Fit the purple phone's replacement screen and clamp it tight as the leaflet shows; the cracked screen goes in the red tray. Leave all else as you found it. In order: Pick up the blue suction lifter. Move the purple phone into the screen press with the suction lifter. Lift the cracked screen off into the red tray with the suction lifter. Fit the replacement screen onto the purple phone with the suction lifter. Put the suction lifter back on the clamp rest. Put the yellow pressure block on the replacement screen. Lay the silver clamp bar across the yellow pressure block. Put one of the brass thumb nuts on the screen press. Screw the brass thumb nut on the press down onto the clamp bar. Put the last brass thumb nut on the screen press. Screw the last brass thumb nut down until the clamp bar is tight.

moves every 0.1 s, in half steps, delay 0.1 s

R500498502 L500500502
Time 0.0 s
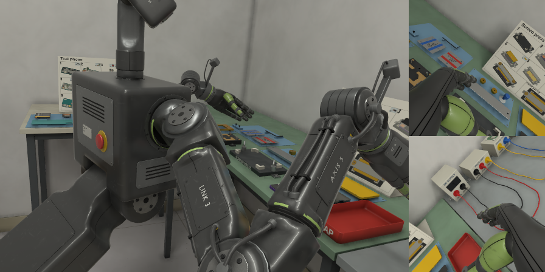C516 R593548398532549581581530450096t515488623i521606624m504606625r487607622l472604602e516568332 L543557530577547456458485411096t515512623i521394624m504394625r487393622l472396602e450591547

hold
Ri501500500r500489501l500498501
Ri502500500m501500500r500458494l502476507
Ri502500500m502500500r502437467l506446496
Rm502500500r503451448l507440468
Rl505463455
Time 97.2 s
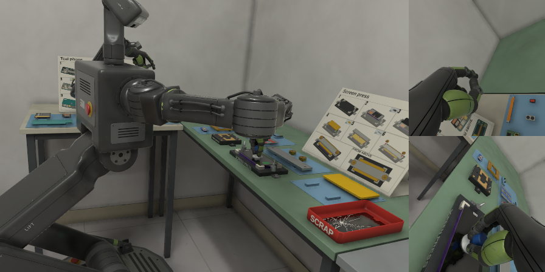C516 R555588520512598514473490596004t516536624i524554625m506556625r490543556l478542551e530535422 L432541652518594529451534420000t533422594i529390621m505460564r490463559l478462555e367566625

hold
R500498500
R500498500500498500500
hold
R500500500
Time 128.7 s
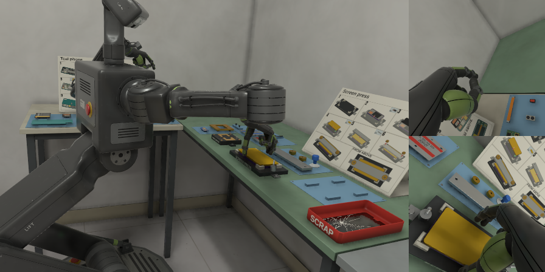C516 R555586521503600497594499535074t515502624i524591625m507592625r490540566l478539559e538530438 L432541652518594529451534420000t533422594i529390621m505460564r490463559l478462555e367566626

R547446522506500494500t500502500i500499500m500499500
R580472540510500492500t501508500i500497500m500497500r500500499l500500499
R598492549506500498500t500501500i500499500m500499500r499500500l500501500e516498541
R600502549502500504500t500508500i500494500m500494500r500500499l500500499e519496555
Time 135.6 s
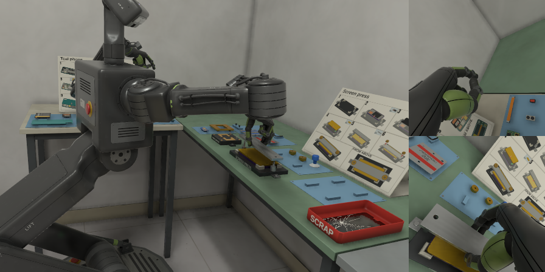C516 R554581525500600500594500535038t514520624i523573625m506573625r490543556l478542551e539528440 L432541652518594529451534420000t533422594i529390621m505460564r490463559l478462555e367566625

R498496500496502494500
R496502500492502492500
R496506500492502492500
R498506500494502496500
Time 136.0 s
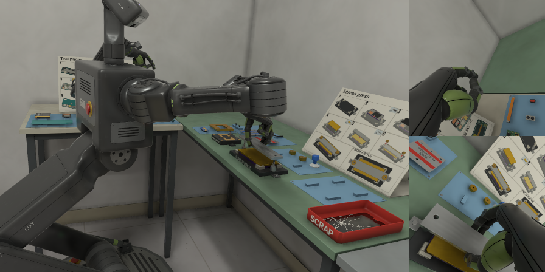C516 R553582525505600495594497534038t514520624i523573625m506573625r490543556l478542551e540527443 L432541652518594529451534420000t533422594i529390621m505460564r490463559l478462555e367566625

hold
hold
hold
R500498500
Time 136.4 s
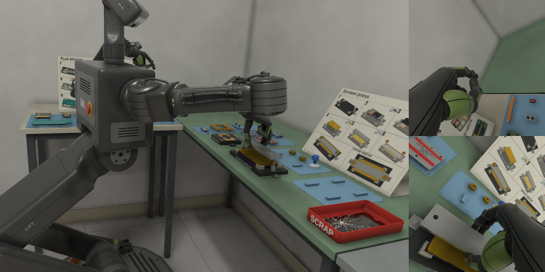C516 R553583525505600494594497533038t514520624i524573625m506573625r490543556l478542551e540527444 L432541652518594529451534420000t533422594i529390621m505460564r490463559l478462555e367566625

R500502500t503529492
R500506498
R500510498
R500510498
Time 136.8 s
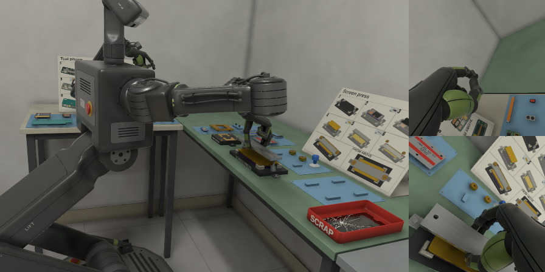C516 R553584525505600494594497533038t514520624i523573625m506573625r490543556l478542551e540528444 L432541652518594529451534420000t533422594i529390621m505460564r490463559l478462555e367566625

R500508500500500502500
R500508500
R500508498
R500510498
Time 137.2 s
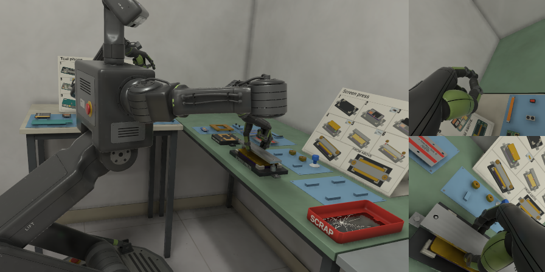C516 R553586525504600494594498533038t514520624i523573625m506573625r490543556l478542551e540529444 L432541652518594529451534420000t533422594i529390621m505460564r490463559l478462555e367566625

R500508498t504530491
R500508500
R500508500
R500506500
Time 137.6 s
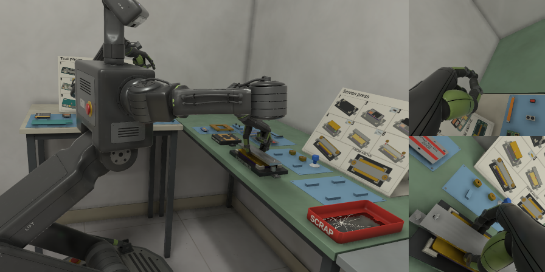C516 R553588525504600494594498533038t514520624i524573625m506573625r490543556l478542551e541530444 L432541652518594529451534420000t533422594i529390621m505460564r490463559l478462555e367566625

hold
hold
hold
R502506498502498500500
R502506498504498502500
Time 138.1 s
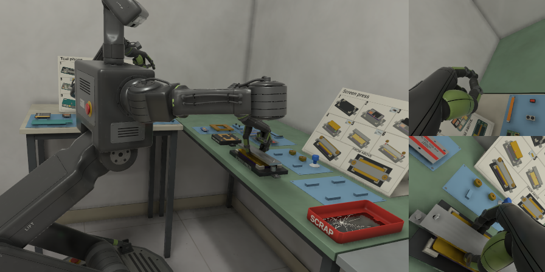C516 R553588525504600495594498534038t514520624i524573625m506573625r490543556l478542551e540530444 L432541652518594529451534420000t533422594i529390621m505460564r490463559l478462555e367566625

R502508496
R502510496504500502500
R502510498502500502500
hold
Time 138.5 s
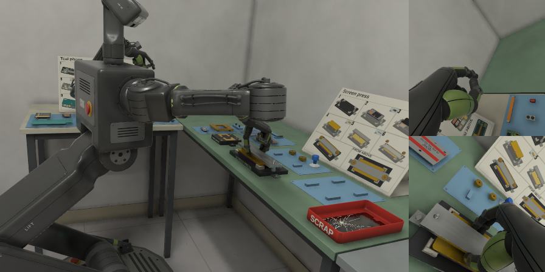C516 R553588525502600497594499534038t515520624i524573625m506573625r490543556l478542551e540531442 L432541652518594529451534420000t533422594i529390621m505460564r490463559l478462555e367566625

hold
R502500500500500500500
hold
hold
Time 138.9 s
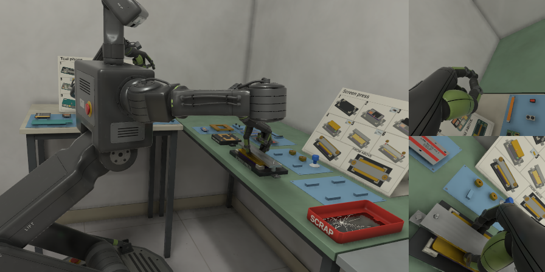C516 R553588525501600497594500534038t515520624i523573625m506573625r490543556l478542551e540531442 L432541652518594529451534420000t533422594i529390621m505460564r490463559l478462555e367566625

hold
R500498500
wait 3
Rt504528492
Rt502514497i500493499m500493498
Rt500499500i500501500m500501500
Rt500498500i500502500m500502500
R500500500t500496500i500504500m500504500
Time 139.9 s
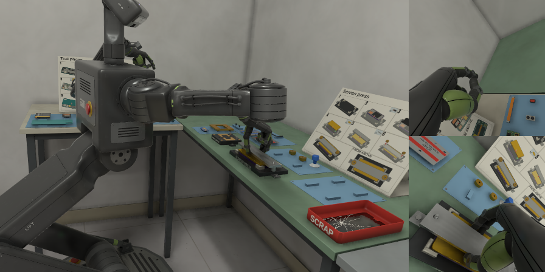C516 R553588525502600497594499534041t515518624i524574625m506574626r490543556l478542551e540531442 L432541652518594529451534420000t533422594i529390621m505460564r490463559l478462555e367566625

Rt500491500i500509500m500509500r500498502l500499502
Ri500507500m500507500r500499504
Rr500497504l501498505
Rt500499500r500499505l501499503
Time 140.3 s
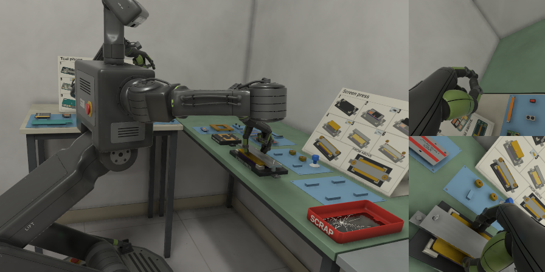C516 R553588525502600497594499534057t515510624i524582625m506582626r490542559l478541553e540531442 L432541652518594529451534420000t533422594i529390621m505460564r490463559l478462555e367566625

R500496498t500502500r500500504
R500492498t500503500i500499500m500498500r500499505l501499504
R504476500500498498500t500511500i500495500m500495500r500500504
R508456502500496498500t500505500m500495500
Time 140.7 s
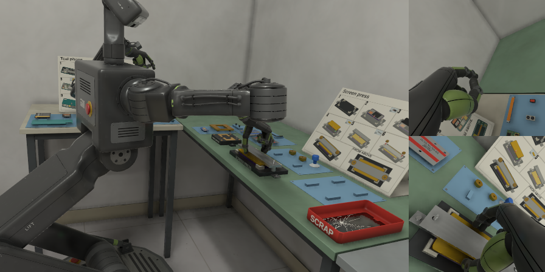C516 R553587525502600497594499534055t515512624i524582625m506582626r490540565l479539558e540530442 L432541652518594529451534420000t533422594i529390621m505460564r490463559l478462555e367566625

R523454511504488494500t500504500i500495500m500495500l500500501
R539470522506478490500t500503500i500495500m500495500
R551486530507470486500i500495500m500495500
R556492531507468486500t500499500i500499500m500499500
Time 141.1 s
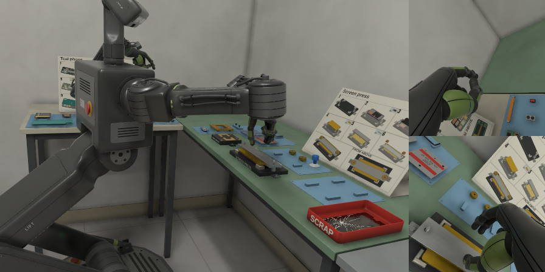C516 R560580529508600500589493545041t515518624i524575625m506575626r490540566l479539559e539530440 L432541652518594529451534420000t533422594i529390621m505460564r490463559l478462555e367566625

R558494533507468488500t501507499i500496499m500496499r500500499l500500499e500506498
R560496535506466492500t501500500i500499500m500499500r500499500l501500500e502504506
R560498537502464496500t500506499i500496499m500496499r500500499l500500499e505498514
R562502537498464500500t500499500i500501500m500501500r500500501l500500501
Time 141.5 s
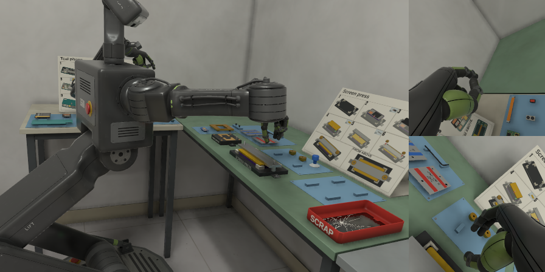C516 R572579536514599507575485565035t516521624i524572625m506572625r490540566l479539559e540530441 L432541652518594529451534420000t533422594i529390621m505460564r490463559l478462555e367566625

R564502537494466504500
R562504537492468508500
R560504535490468510500
R558506535489468513500r500500499
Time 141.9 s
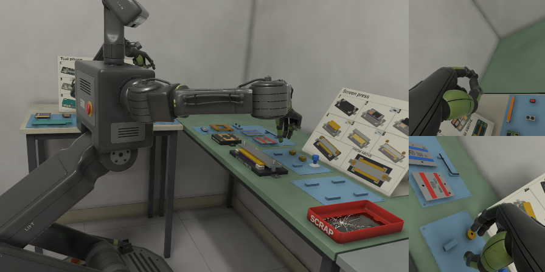C516 R585580544508600505557491582036t515521624i524572625m506572625r490540567l479539560e543530453 L432541652518594529451534420000t533422594i529390621m505460564r490463559l478462555e367566625

R547520530490474510500
R533538520494480506500
R520540509496490502500
R508530502498496500500
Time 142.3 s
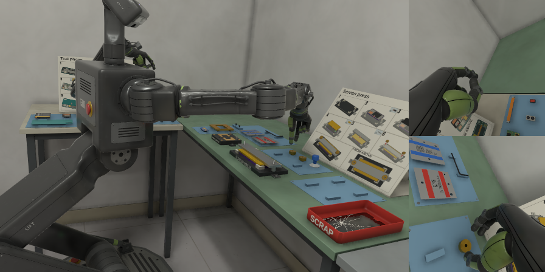C516 R594586550500600500542500591036t515521624i524572625m506572625r490540566l479539560e545536465 L432541653518594529450534420000t533422594i529390621m505460564r490463559l478462555e367566625

R500516498
hold
hold
R500498498
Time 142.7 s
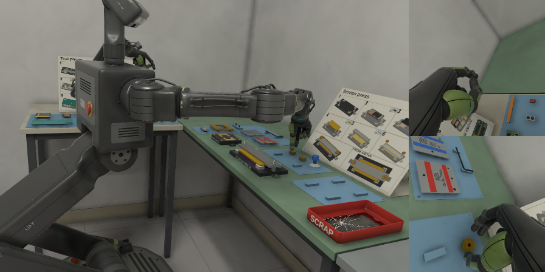C516 R595589550500600499541500591036t515521624i524572625m506572625r490540566l479539560e545537465 L432541652518594529450534420000t533422594i529390621m505460564r490463559l478462555e367566625

hold
R500500498
R500506498502500500500
R500512498
R500520498502500502500
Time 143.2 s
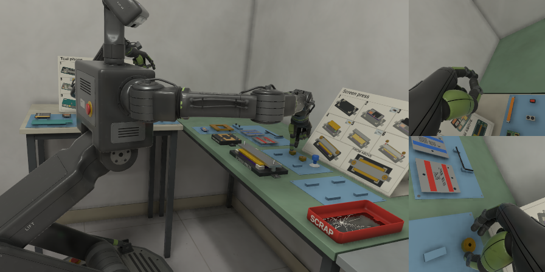C516 R595590550501600500541500591036t515521624i524572625m506572625r490540566l479539560e545538465 L432541652518594529450534420000t533422594i529390621m505460564r490463559l478462555e367566625

R500524498
R500522498
R500514500
Re500494504
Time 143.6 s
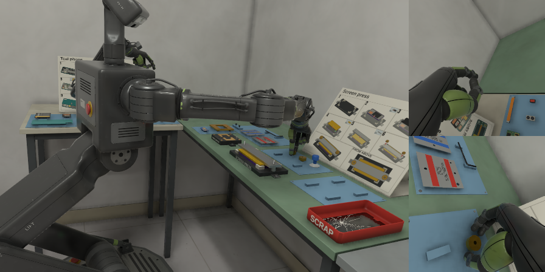C516 R595595550500600500541500591036t515521624i524572625m506572625r490540566l479539560e545540465 L432541652518594529450534420000t533422594i529390621m505460564r490463559l478462555e367566625

hold
hold
Rt500504500i500496500m500496500
hold
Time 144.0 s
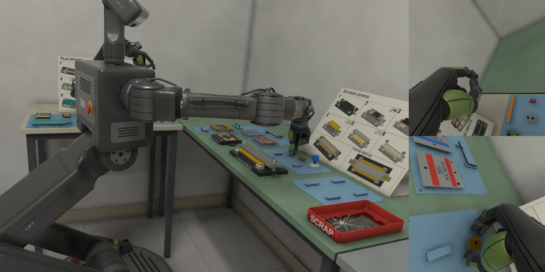C516 R595595550500600500541500591035t515521624i524572625m506572625r490540566l479539560e545539466 L432541652518594529450534420000t533422594i529390621m505460564r490463559l478462555e367566625

Ri500496500m500496500
Rt500503500i500496500m500496500
Rt500503500m500496500
Rt500503500i500496500m500496500
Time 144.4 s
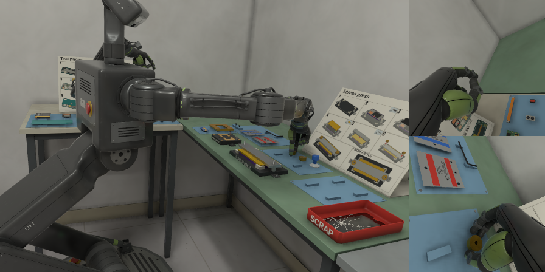C516 R595595550500600500541500591026t515525624i524566625m506566625r490540566l479539560e545539466 L432541652518594529450534420000t533422594i529390621m505460564r490463559l478462555e367566625

Rt500504500i500496500m500495500
Rt500499500i500496500m500501500
Ri500496500m500501500
Ri500496500
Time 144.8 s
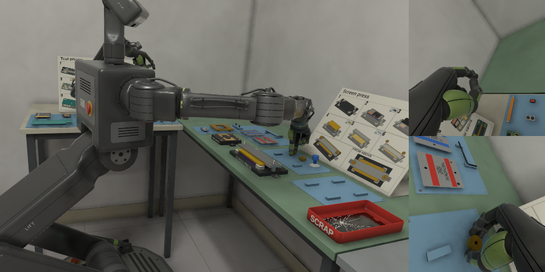C516 R595595550500600500541500591024t515525624i524562625m506565625r490540566l479539560e545539466 L432541652518594529450534420000t533422594i529390621m505460564r490463559l478462555e367566625

Rt500504500i499500500m500498500
Rt500509499i499499500m500496499r500500499l500500498
Rt501514497i499497499m500494498r500500497l501500497
Rt501514497i499494498m500494498
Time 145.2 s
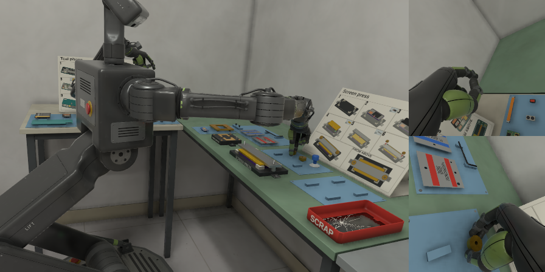C516 R595595550500600500541500591021t515527624i523562626m506564625r490540565l479539558e545539466 L432541652518594529450534420000t533422594i529390621m505460564r490463559l478462555e367566625

Rt501509498i500496498m500495498r500500497l501501497
Rr500500497
Rl500500498
Rr500500497l500500498
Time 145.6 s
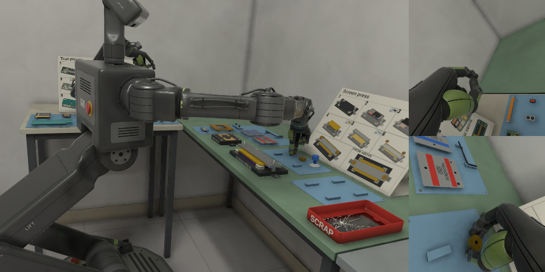C516 R595595550500600500541500591020t515527624i524562625m507564625r490540561l479540555e545539466 L432541652518594529450534420000t533422594i529390621m505460564r490463559l478462555e367566625

hold
Rr500501497l500501498
hold
R498500496
Rr500501498l500501498
hold
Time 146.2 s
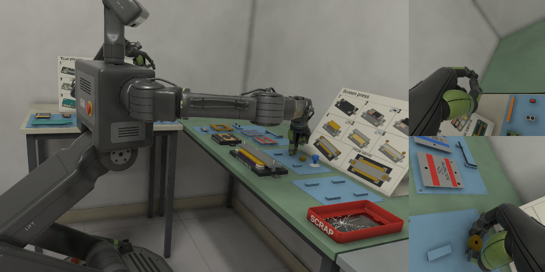C516 R595595550500600500541500591020t515527624i524562625m507564625r490541557l479541552e545539465 L432541652518594529450534420000t533422594i529390621m505460564r490463559l478462555e367566625

Rt501510498i499495499m499494498r499501499
Rt501509498m499495498r499502499
Rt501511497m499494497
R500492498t501512497i499494498m500493497
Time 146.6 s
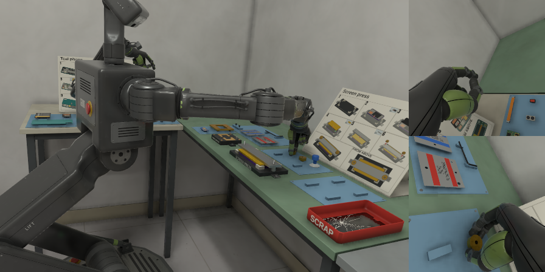C516 R595595550500600500541500591020t515527624i524562625m506564625r490543556l478541551e545539465 L432541652518594529450534420000t533422594i529390621m505460564r490463559l478462555e367566625

R500480498t501510497i499495498m500494498
R498456498t500509498m500495499
R496432498t500508498i499496499m500496499
R472424495506502494500
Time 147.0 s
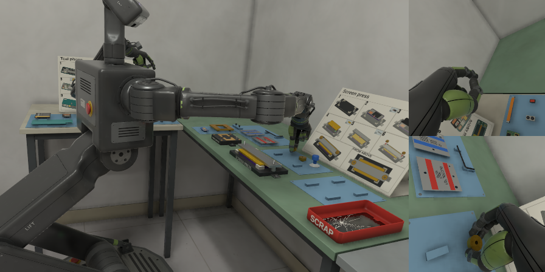C516 R594587550500600501541500591020t515527624i524561625m506564625r490543556l478541551e545536464 L432541652518594529450534420000t533422594i529390621m505460564r490463559l478462555e367566625

R435436491509502486500
R403460485511500481500
R389480483511498483500t501511497i499495498m500494497e482482427
R383494486506498494500t501512497i499494498e483482445
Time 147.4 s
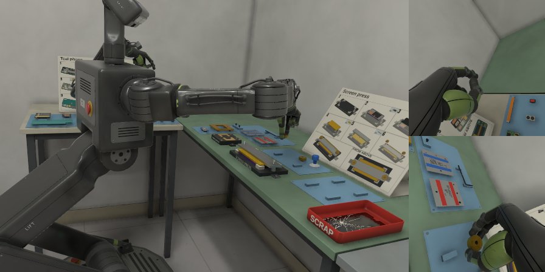C516 R577578548512599508541488590020t515527624i523561625m506564625r490543556l478541551e542530449 L432541652518594529450534420000t533422594i529390621m505460564r490463559l478462555e367566625

R385500490498500506500t501513496
R395504491491500514500t501513497
R410506492489500517500
R434508493489500515500
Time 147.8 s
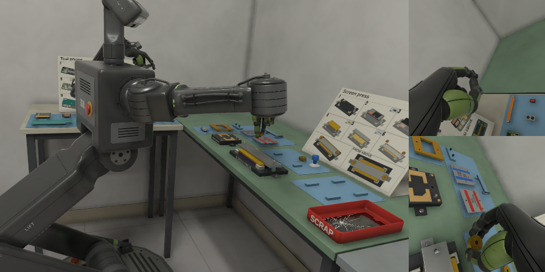C516 R554579546505600504542494591020t515527624i523561625m506564625r490543556l478541551e541528446 L432541652518594529451534420000t533422594i529390621m505460564r490463559l478462555e367566625

R458510496492500510500
R480506499496500506500
Rt500508498i499496499m500496499
R500500498
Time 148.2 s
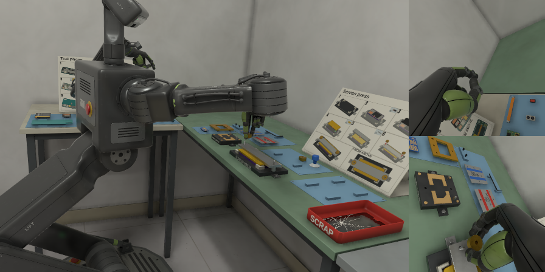C516 R548580545500600500542500591020t515527624i523561625m506564625r490543556l478541551e541528447 L432541652518594529451534420000t533422594i529390621m505460564r490463559l478462555e367566625

hold
hold
R496500496
R488504495
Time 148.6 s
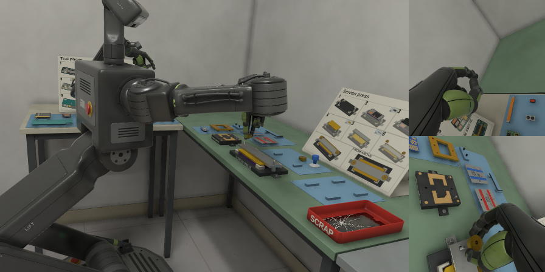C516 R548580545500600500542500591021t515527624i523562625m506564625r490543556l478541551e541528447 L432541652518594529451534420000t533422594i529390621m505460564r490463559l478462555e367566625

R486508493
R488510493
R494506494
hold
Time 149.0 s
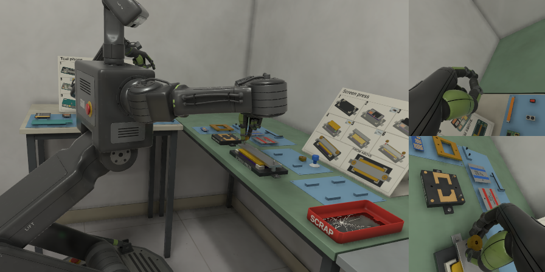C516 R545582544500600500542500591021t515527624i523562625m506564625r490543556l478541551e541529446 L432541652518594529451534420000t533422594i529390621m505460564r490463559l478462555e367566625

hold
hold
R500502500
R500504500
R500508500
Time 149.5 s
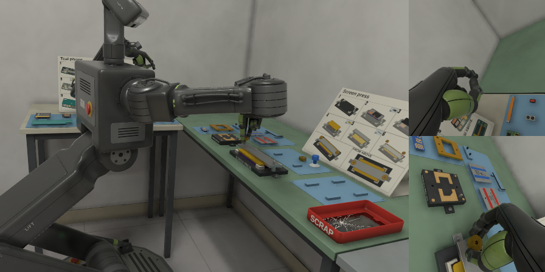C516 R545583544500600500542500591021t515527624i523562625m506564625r490543556l478541551e541529446 L432541652518594529451534420000t533422594i529390621m505460564r490463559l478462555e367566625

R500508500e500496504
R500510498
R500508498
R500508498
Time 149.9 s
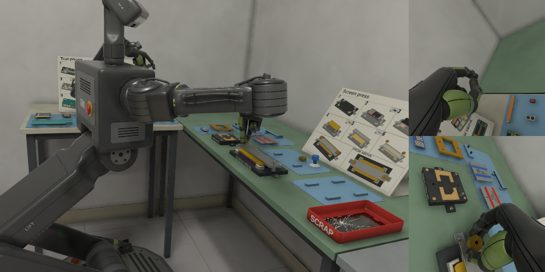C516 R545585544500600500542500591021t515527624i523562625m506565625r490543556l478541551e541529446 L432541652518594529451534420000t533422594i529390621m505460564r490463559l478462555e367566625

R500508498
hold
R500498498
Rt501510498m500494498
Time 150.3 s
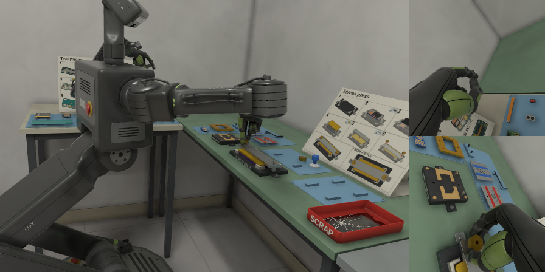C516 R545585544500600500542499591020t515527624i523562625m506565625r490543556l478541551e541529446 L432541652518594529451534420000t533422594i529390621m505460564r490463559l478462555e367566625

hold
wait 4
R500498500500506500500t502511497i500494498
R500500500500538500500t502512497e505502520
R500498500500572498500
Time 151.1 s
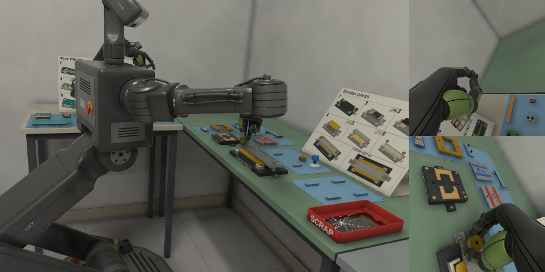C516 R546585544500600500546500589020t515527624i524561625m506564625r490543556l478541551e541529448 L432541652518594529451534420000t533422594i529390621m505460564r490463559l478462555e367566625

R500498500500594498500m500493497
R500498500502604500500t503514496i498493498m499491497
R500498498502610500500t503516495m499490496e509484600
R500498498502612498500t503517495i498492497
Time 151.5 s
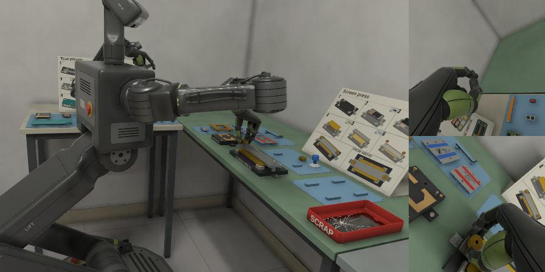C516 R546586544500600500592500539020t514528624i524562625m506565625r490543556l478541551e544527464 L432541652518594529451534420000t533422594i529390621m505460564r490463559l478462555e367565626

R498498498500612498500i498490497e493482612
R498498498500612500500e479454607
R496498496500612500500m500489496e465430600
R496498496500612500500t502515496m500490496e454426592
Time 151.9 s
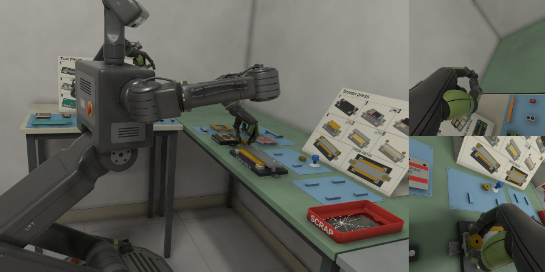C516 R546586544500600500591500459019t515529624i524562625m506565625r490543556l478541551e540519485 L432541652518594529450534420000t533422594i529390621m505460564r490463559l478462555e367566625

R496498496500612500500t500507498i499495498m500495498e454444584
R496496496502612500500t499500500i500499500m500501500e467476566
R494498498502584500500t499498500i500502500m500503500
R496500498500540500500t499499500m500501500
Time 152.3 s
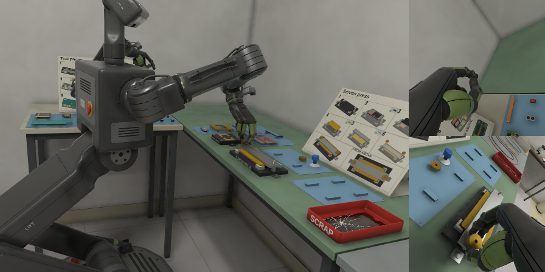C516 R546586544501600500535499406022t516528624i524564626m506566626r490543556l478541551e534512499 L432541653518594529451534420000t533422594i529390621m505460564r490463559l478462555e367565625

R496500498500482502500t499498500m500501500
R498500498500428502500t499495500i499504500m500504500e501478476
R500498498500396500500t500496500i499506499r500499502l501498503
R502498498498386500500i500505499r500498506l500498505
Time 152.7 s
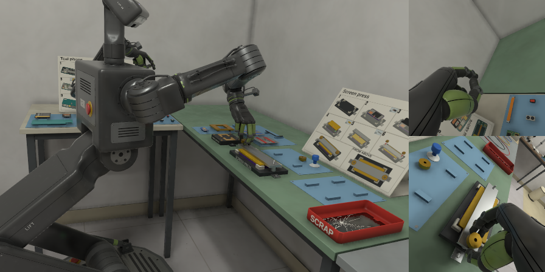C516 R545586544501600500558499418029t515525624i524569626m506569625r490543556l478541551e534509494 L432541652518594529450534420000t533422594i529390621m505460564r490463559l478462555e367565625

R502498498498386500500i500502500r500499504l500499504e509476431
R502498498498388500500r500499506l500499505
R500498500498388502500t500499501r500499505e512492407
R500500500498388502500l501500503
